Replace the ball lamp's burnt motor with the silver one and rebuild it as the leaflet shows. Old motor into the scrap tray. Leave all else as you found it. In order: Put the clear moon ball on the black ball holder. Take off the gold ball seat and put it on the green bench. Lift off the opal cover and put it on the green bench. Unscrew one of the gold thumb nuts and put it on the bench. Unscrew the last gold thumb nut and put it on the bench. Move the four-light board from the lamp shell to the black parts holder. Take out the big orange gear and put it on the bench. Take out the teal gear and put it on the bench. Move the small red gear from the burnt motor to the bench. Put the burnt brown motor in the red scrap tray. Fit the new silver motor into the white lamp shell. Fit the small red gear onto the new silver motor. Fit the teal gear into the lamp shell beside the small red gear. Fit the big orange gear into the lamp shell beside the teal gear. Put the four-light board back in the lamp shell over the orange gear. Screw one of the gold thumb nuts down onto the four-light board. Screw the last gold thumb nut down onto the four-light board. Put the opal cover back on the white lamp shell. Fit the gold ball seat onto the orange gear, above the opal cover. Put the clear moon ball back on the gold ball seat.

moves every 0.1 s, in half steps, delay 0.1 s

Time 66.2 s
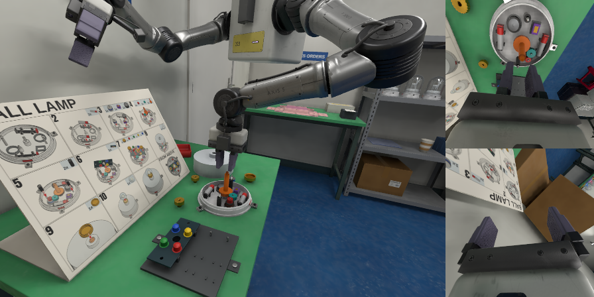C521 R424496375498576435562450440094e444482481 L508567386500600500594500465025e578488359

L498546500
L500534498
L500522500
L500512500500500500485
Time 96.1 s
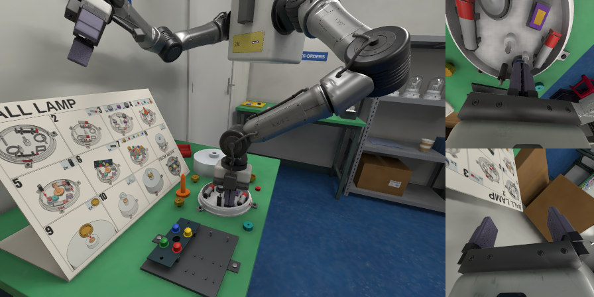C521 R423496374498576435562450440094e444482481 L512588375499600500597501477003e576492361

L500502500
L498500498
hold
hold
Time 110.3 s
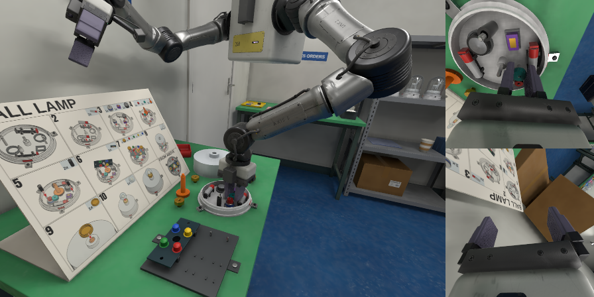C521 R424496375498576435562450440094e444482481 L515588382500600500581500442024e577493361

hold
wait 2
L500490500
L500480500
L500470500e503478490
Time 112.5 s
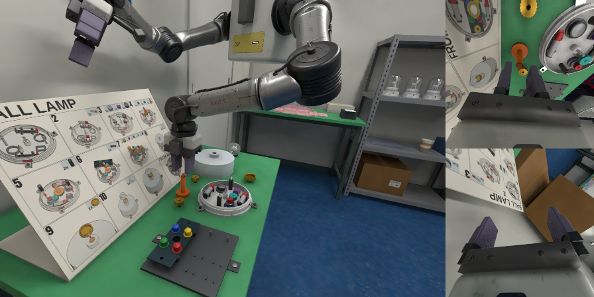C521 R424496375498576435562450440094e444482481 L476573391500600500594500465030e548499365

L500520500
L500540500
L500548500
L500542500
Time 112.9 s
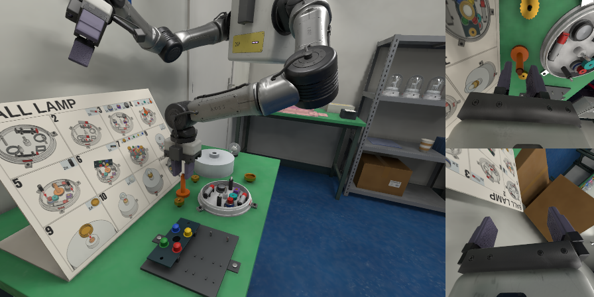C521 R424496375498576435562450440094e444482481 L476579390500600500594500465030e548501366

L500530500
L500518500500500502480
L500508500
hold
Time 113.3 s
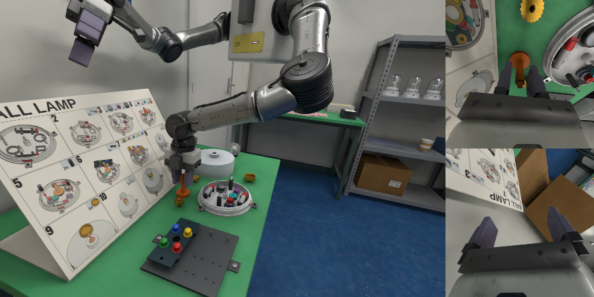C521 R424496375498576435562450440094e444482481 L476584390500600500594500465030e547504368

L500500500
hold
hold
hold
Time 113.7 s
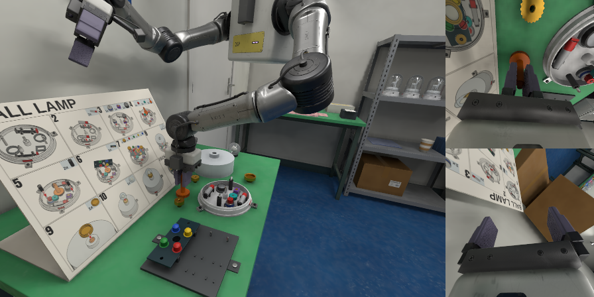C521 R424496375498576435562450440094e444482481 L476584390499600500594501465014e547504368

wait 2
L500486500
L504468500
L518452497
L540442493e538464471
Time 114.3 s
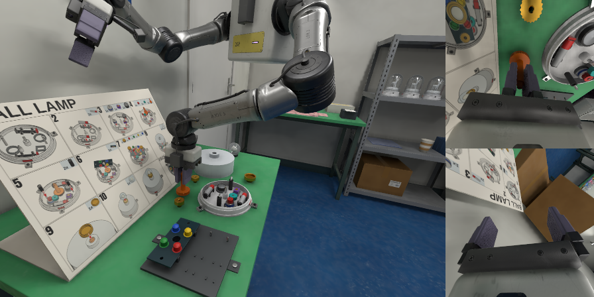C521 R424496375498576435562450440094e444482481 L476581391499600500594501465014e548503367

L570446492e562456466
L596456490
L608464491
L604468491
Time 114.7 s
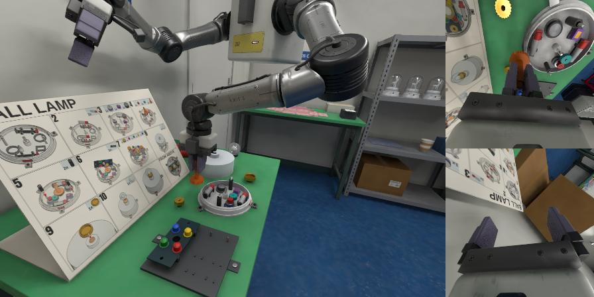C521 R424496375498576435562450440094e444482481 L490570389499600500594501465014e561495361

L582492493
L558520494
L530530498
L510524499
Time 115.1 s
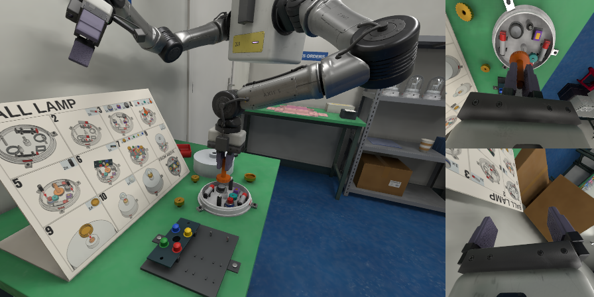C521 R424496375498576435562450440094e444482481 L508568387499600500594501465014e576488358

L500516500
L500510500
hold
L500502500
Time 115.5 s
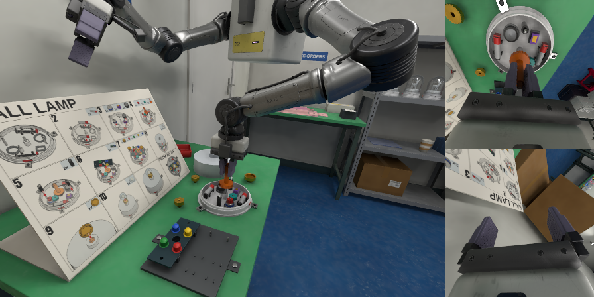C521 R424496375498576435562450440094e444482481 L509572387500600500594500465014e577489359

hold
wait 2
L500504500
L498508500
L498510500500500498500
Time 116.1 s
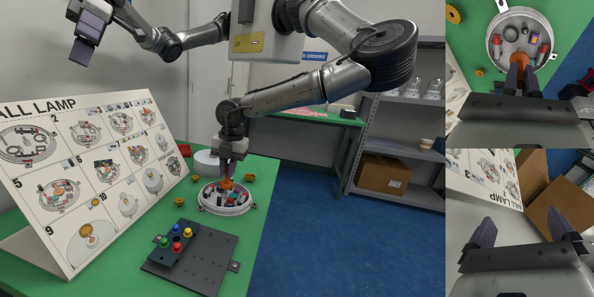C521 R424496375498576435562450440094e444482481 L509573387499600500594501465014e577490359

L500510500
L500512500
L500512500
L500510500
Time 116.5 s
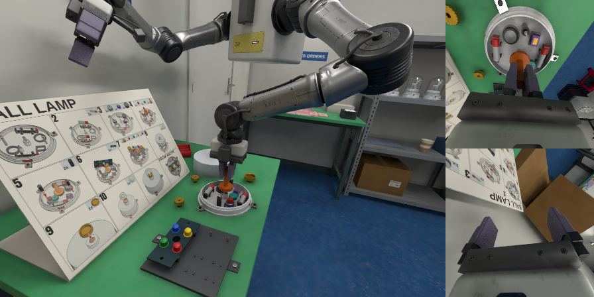C521 R424496375498576435562450440094e444482481 L509575387500600500594500465014e576491360

L500510500
L500510500
L500510500
L500510500
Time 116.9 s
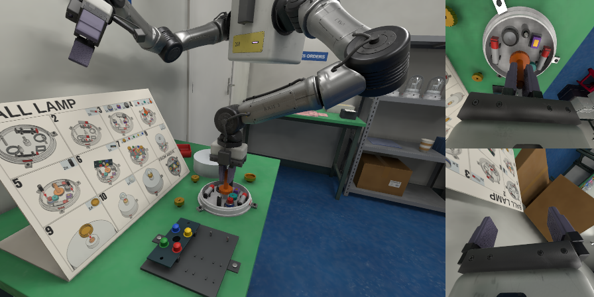C521 R424496375498576435562450440094e444482481 L509577387500600500594500465014e575492360

L500510500500500500511
L500504500
L500500500
hold
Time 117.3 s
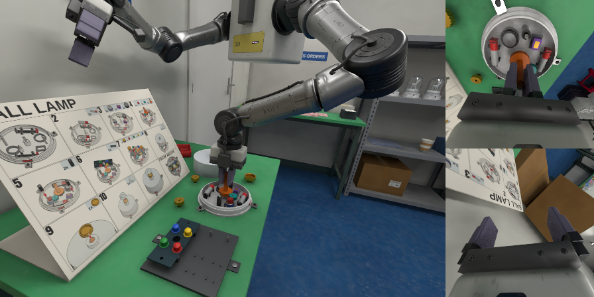C521 R424496375498576435562450440094e444482481 L509579387500600500594500465018e575493361

hold
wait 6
L500486500
L500470500
L500452500
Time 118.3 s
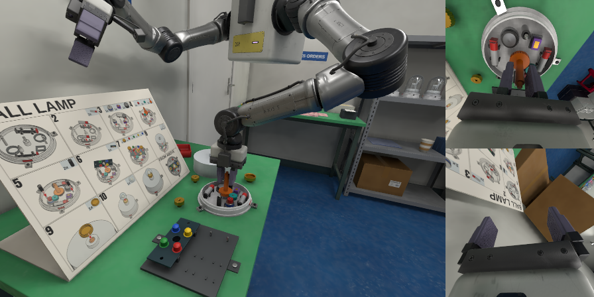C521 R424496375498576435562450440094e444482481 L509578387500600500594500465025e575492360

L498442496500500500540
L486442475500500500540
L473452452500498500540
L462486434500498500540
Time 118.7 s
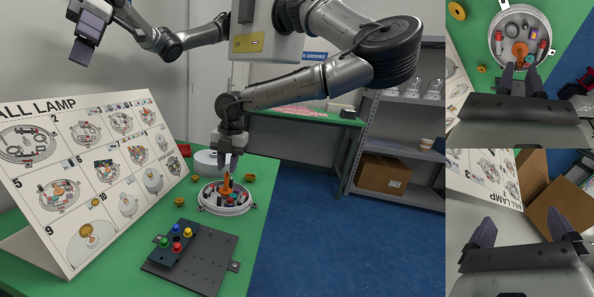C521 R424496375498576435562450440094e444482481 L508567385500600500594500465025e577487358

L455520425500500500539
L453538423
L453538421
L453538419e450518505
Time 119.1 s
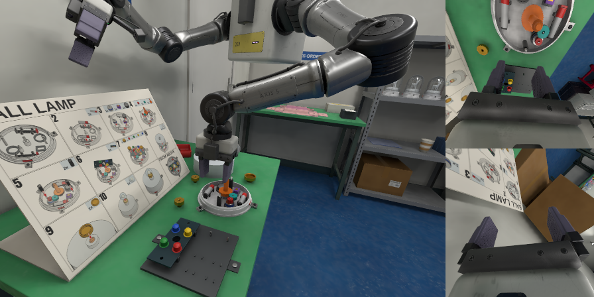C521 R424496375498576435562450440094e444482481 L499568370500600500594500465056e572488358

L453538419e446518507
L451538419e441524512
L455538421e439524514
L460532432
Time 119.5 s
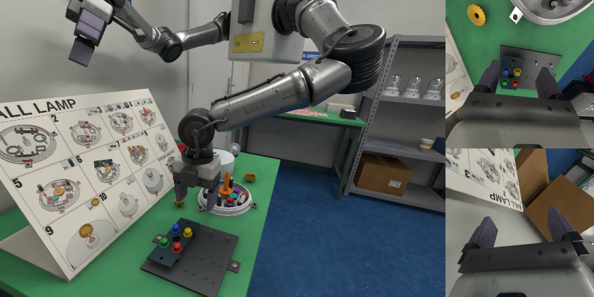C521 R424496375498576435562450440094e444482481 L488576352501600500594500465068e560492360

L468524446
L478516465
L489510481
L495506490
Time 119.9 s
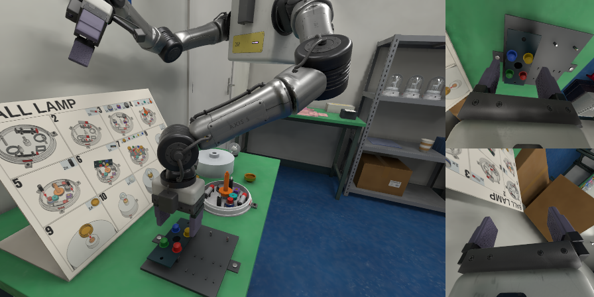C521 R424496375498576435562450440094e444482481 L481582341500600500594500465068e550496363

hold
hold
hold
hold
L500514500
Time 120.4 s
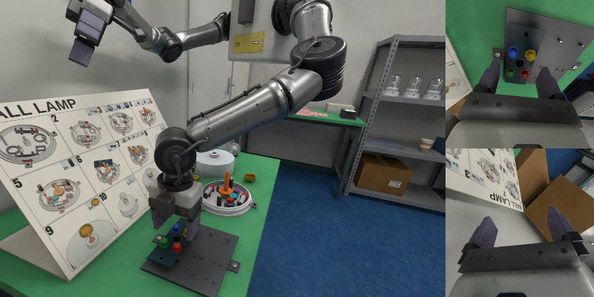C521 R424496375498576435562450440094e444482481 L481582339500600500594500465068e548497363

L500526500
L500532502
L498530500
L500520498
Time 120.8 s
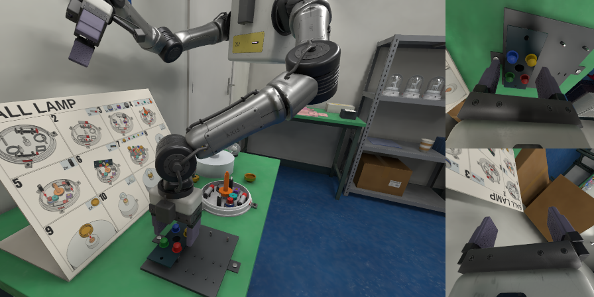C521 R424496375498576435562450440094e444482481 L481586339500600500594500465068e546499365

L500512500500500500481
hold
L500502500
hold
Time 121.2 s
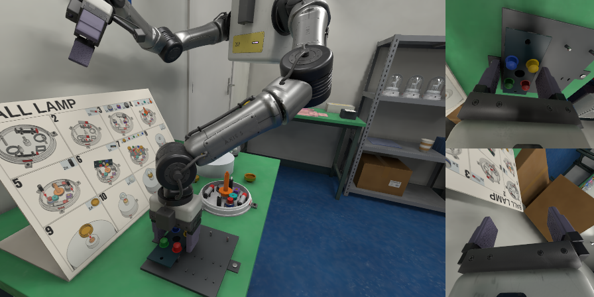C521 R424496375498576435562450440094e444482481 L481590339500600500594500465068e545501367

hold
hold
hold
hold
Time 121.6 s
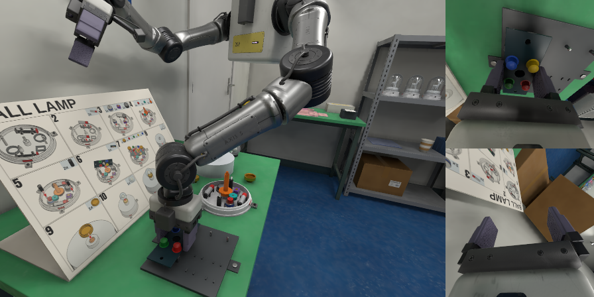C521 R424496375498576435562450440094e444482481 L481590339500600500594500465054e545501367

L500500500500500500494
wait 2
L500484500
L502468504
L511450515
L520442535
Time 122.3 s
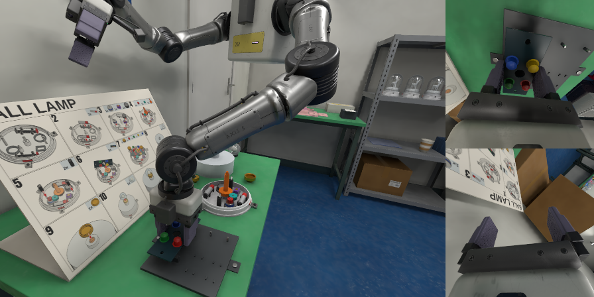C521 R424496375498576435562450440094e444482481 L481585340500600500594500465054e547499365

L536446560e566462472
L547458581e569466478
L554464591e567472484
L554466593e561476490
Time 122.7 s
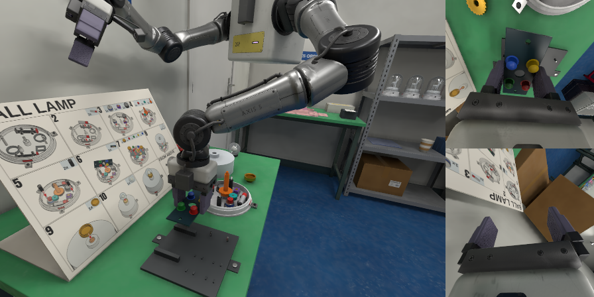C521 R424496375498576435562450440094e444482481 L489574354500600499594500465054e560492359

L554464591e554478493
L552464591e548480495
L554466593e542484497
L552470589e536488500
